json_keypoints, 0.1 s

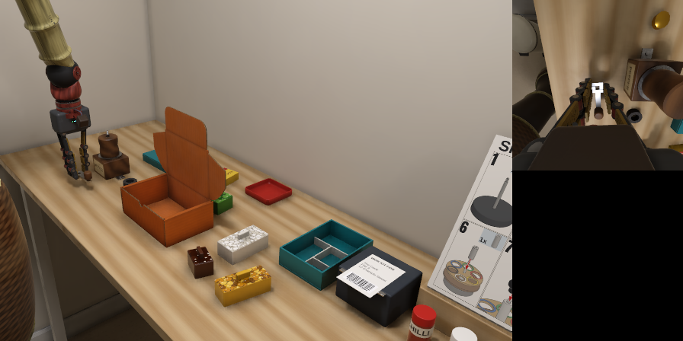R 539 166 51, 0 0 -100, 96 -28 0, 23. Base. Camera -283 -847 625, 80 43 -43, 48 -88 2
{"arm": {"points": [539.4, 166.2, 171.4, 518.3, 171.9, 51.5, 559.9, 159.9, 51.4]}, "base": [0.0, 0.0, 0.000]}

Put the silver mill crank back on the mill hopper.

{"arm": {"points": [551.6, 163.8, 221.0, 541.7, 166.3, 101.0, 560.8, 160.4, 100.9]}}
